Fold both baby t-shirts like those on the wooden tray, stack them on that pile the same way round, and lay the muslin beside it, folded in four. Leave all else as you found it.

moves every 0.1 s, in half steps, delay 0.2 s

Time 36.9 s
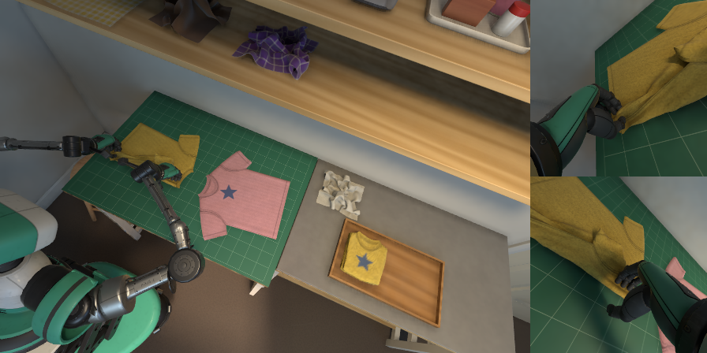C560 R425745373494599484535517592044t515517625i522577625m504577625r488577622l472578609e465707285 L368748404501600502474502403009t516460621i521437624m504434623r487435622l472433609e275706372

R497504491i500499501 L501504506t500496499i500504499r500503500l501503500
R497504491 L501504506i500503500
R497504491i499499500 Li500503500m500501501r500502500l500502500
R497504491 L502504504t500496499
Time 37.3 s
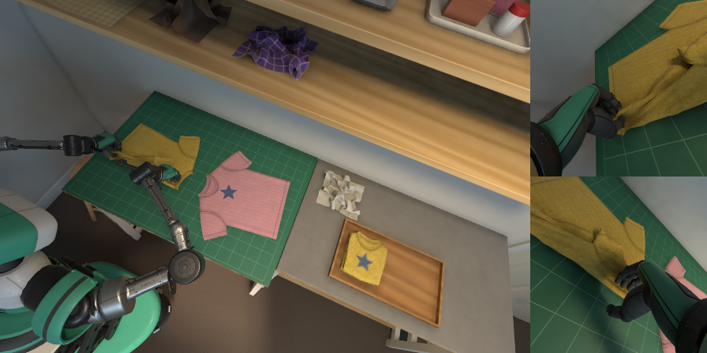C560 R424745371494599484535517592044t515517625i522577626m504576626r488577622l472578609e465707285 L368748405501600502474502403004t516458621i521441623m504438623r487439622l472437609e276706372

R497504491i499499500m500500499 Lt500495499i500503500m500501501r500502500l500502500
R497504491i500499500 L501504503m500501500l500502500
R495502492 Lt501493498i500503500r500502500l500502500
Li500503499m500501500r500502500l500502500
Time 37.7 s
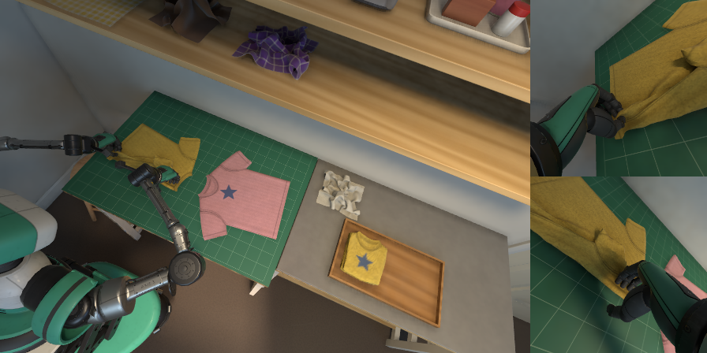C560 R423745369494599484535517592044t515517625i521577626m504576625r488577622l472578609e465707284 L368748406501600502474502403002t516459622i521443624m504440623r487441622l472439609e276706372

R499504497 Lt501492497i500504499
Lm500501500
Lr500501500l500501500
hold
Rm500501501 Lm500501501
hold
Ri500499499 Lm500501500
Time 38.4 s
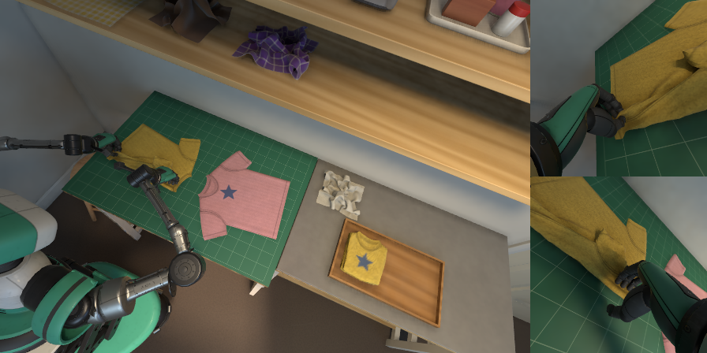C560 R423745368494599484535517592044t515517625i521576626m504576625r488577622l472578609e465707283 L368748406501600502474502403001t516458622i521444624m504442624r487444622l472442609e276706372

L500500500t500491497i500504499m500501500r500501500l500501500
L502496501
L502492504m500501500
L502484504i499506498m500502500r500501500l500501500
Rm499501500 L502478504
L504478505499500502500t501491497
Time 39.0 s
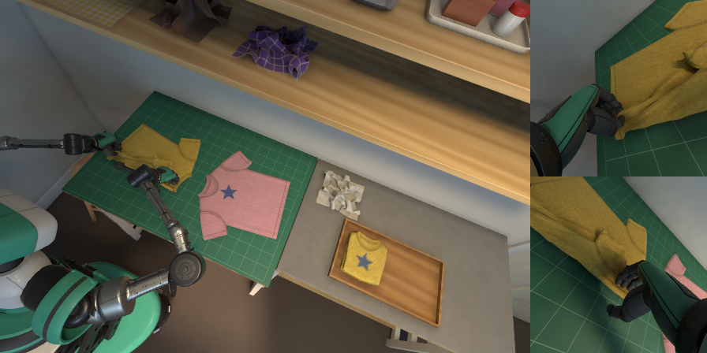C560 R423745369494599484535517592044t515517625i521576625m504576625r488577622l472578609e465707283 L368748406500600501474501403000t516458622i521443625m504443624r487445622l472443609e276706372

Ri500500501m499502500 L506480506497500501500i500506498r500501500
L506480509497500501500l500501500
L506482513494500501500t502489496
Rm500501501 L510484518492500502500m500501500r500501500
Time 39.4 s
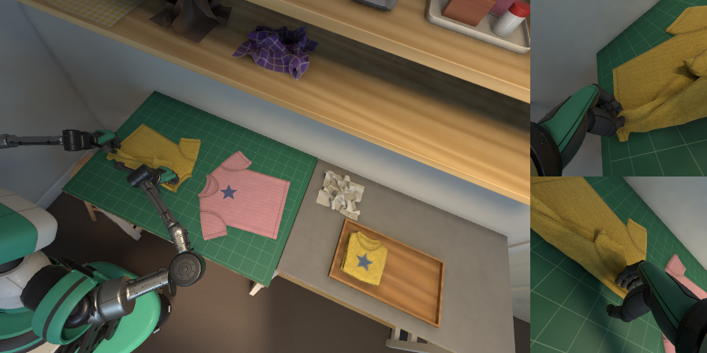C560 R423745369494598484535517592044t515517625i521576625m504576625r488577622l472578609e465707283 L369744406500600500474500403000t515459623i520444624m504444624r487446622l472444609e277705373

Ri501500500 L514486523489500502500i500505499
L516488527486500503500l500501500
Rm501501500 L515490529486500503500i500506498m500501500r500501500
L513496525486500503500t503488496
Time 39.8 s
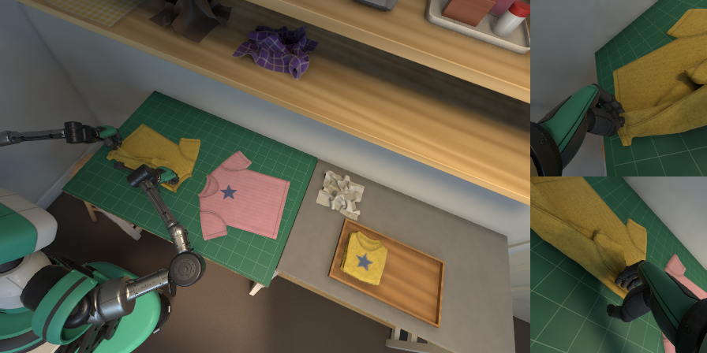C560 R423745368494599484535517592044t515517625i521576626m504576625r488577622l472578609e465707283 L370741409498600494475494404000t514459623i521445624m504445624r487447622l472445609e281704373

L511502519486500503500t502493498i499505498
Ri500501500 L509508515489500502500t500507503i500500501m500500501r500502500l501503500
Lt500504503i500502501m500503501r500505500l501506500
Lt501502503i500503501r500501500l500501500
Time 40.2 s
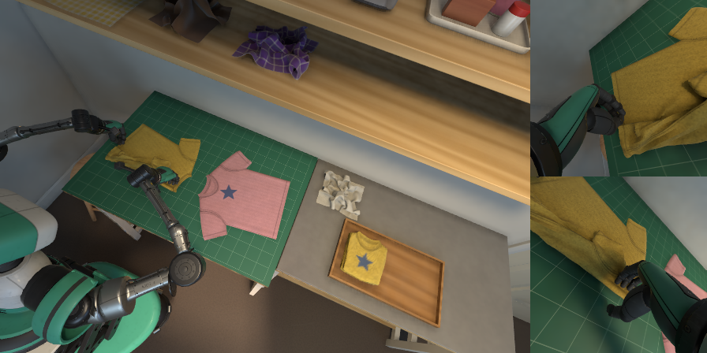C560 R423745368494599484535517592044t515517625i522576625m504576625r488577622l472578609e465707283 L373741414495598483475483405000t515454621i521445624m504445624r487448622l472445609e288703374

L500500500500500500500t501501501m499500500
Lt501493497i499505498m500502499
Rm499501501 Lt502486494i499509496m500504498l500499500
R500500500500500500500i499501500 Lt502483493i499510496m501505498
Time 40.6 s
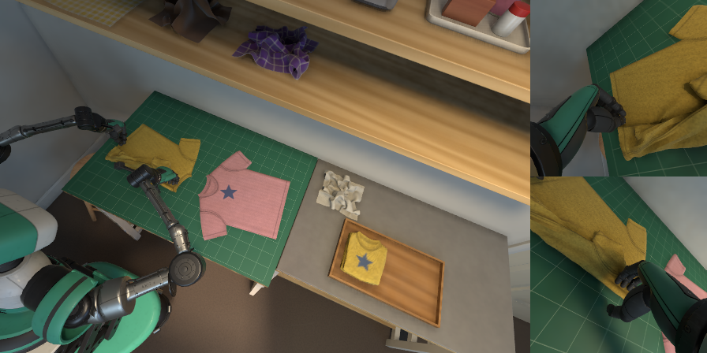C560 R423745368494599484535517592044t515517625i521576625m504576625r488577622l472578609e465707283 L373741415495598481475480405000t515458625i521447626m504447625r487450622l472448609e289704375

hold
Lt502486495
Ri500501500 Lt502487495m500504499
Rm500502500 Li500509497
L500498500500502500500t502489495i500508497m500503499
L499496497503508499500t501495497i500504498m500500499r500498500l500498500
L499494494503512499500t500504499i500499499m500497500r500496500l500496500
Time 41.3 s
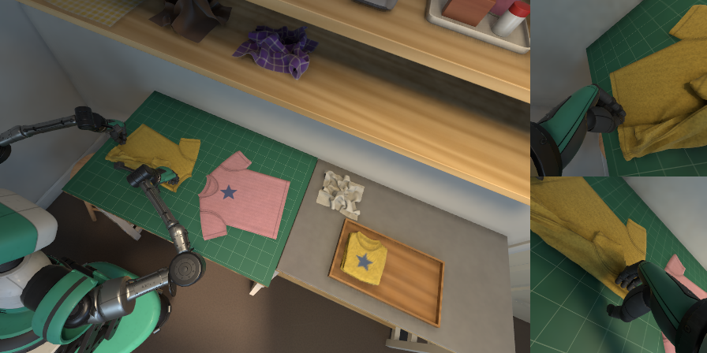C560 R423745369494599484535517592044t515517625i521576625m504576626r488577622l472578609e465707283 L373741415495598481475480405000t514455623i521447626m504449625r487449622l472447609e289704375

L498492492504516498500t500513500i500491500m500491500r500492500l500492500
L498490492504520498500t500509501i500495501m500495501r500495500l500495500
Ri501501501m501501501 L498490492504522498500t500511501i500491500m500492500r500492500l500493500
L498492492504522498500t500505501i500495500r500495500l500495500
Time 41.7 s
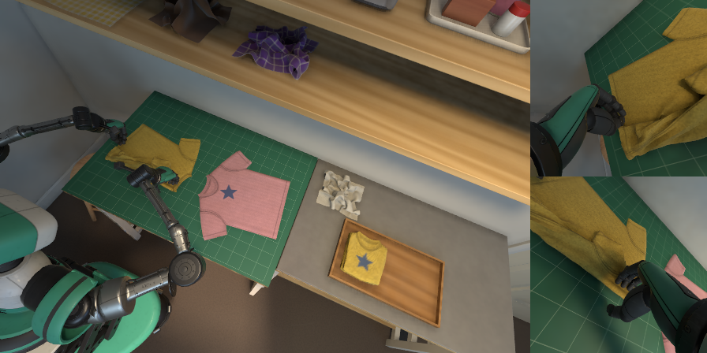C560 R423745368494599484535517592044t515517625i521576625m504577625r488577622l472578609e465707283 L373740414494598483467482407000t514459623i522445625m504446625r487445622l472443609e287704374

L498492492504524498500t500507501i500493500m500493500r500493500l500493500
Rm500501500 L499492490505526496500t500503500i500497500m500497500r500496500l500496500
Ri500502500 L498490489505528496500t501506500i499495500m500494500r500494500l500494500
L495490490505528496500t501502500i499498499m500497500r500497500l500497500
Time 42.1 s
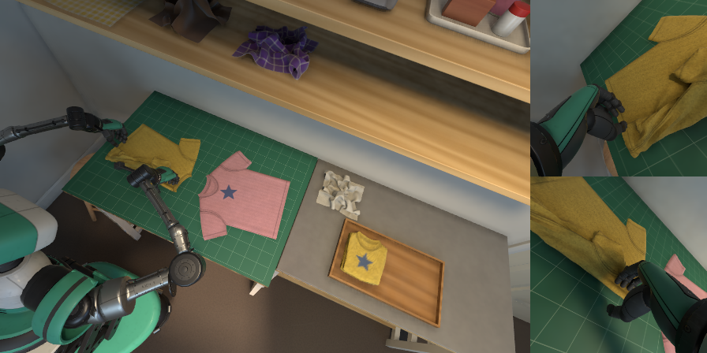C560 R423745368494599484535517592044t515517625i521576626m504577626r488577622l472578609e465707283 L373739413493599487452485414018t514469624i522436626m504438625r487437622l472435609e284705374

L497492491505530496500t501505500i499495499m500494500r500494500l500494500
Ri500502499 L498494489505530496500t500503500i500497500m500497500r500497500l500497500e477502495
L498496489505532496500t500506500i500494500m500494500r500494500l500494500
L496498488502532497500t500504500i500497500m500497500r500497500l500497500
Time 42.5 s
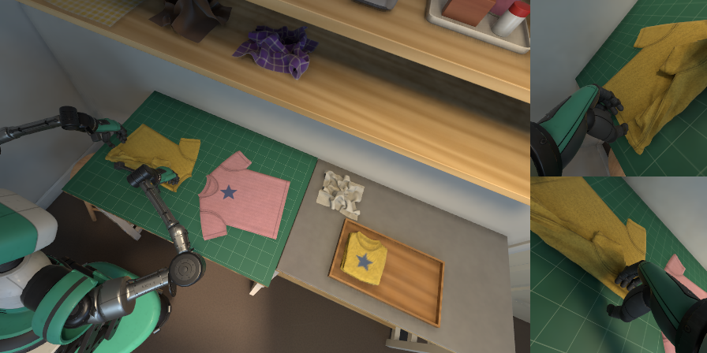C560 R423745368494599484535517592044t515517625i521576626m504577625r488577622l472578609e465707283 L372737411493600493435490425027t515474624i521432625m504432625r487432622l472430609e280706373

L497500486502534497500t500506500i500494500m500494500r500494500l500494500
Ri499501500m499501500 L496500488502534497500t500503500i500497500m500497500r500497500l500497500
Ri499501501 L497498486502536494500t500506500i500494500m500494500r500494500l500494500
L495502485502536494500t500503500i500497500m500497500r500497500l500497500
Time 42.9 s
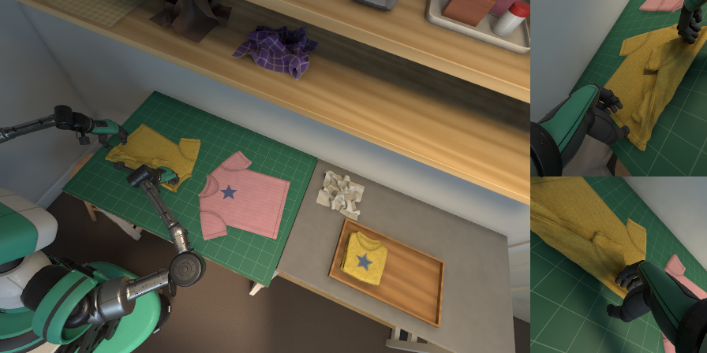C560 R423745368494599484535517592045t515517625i521577625m504576625r488577622l472578609e465707283 L371736408494600497418493443038t515480624i521427625m504427625r487426622l472424609e276708373

Ri500500501 L494502487501534496500t500506500i500494500m500494500r500494500l500494500
L496504488502534497500t500503500i500497500m500497500r500497500l500497500e492506497
L496502488502534497500t500506500i500494500m500494500r500494500l501496500
L496504488501534496500t500503500i500498500m500498500r500498500
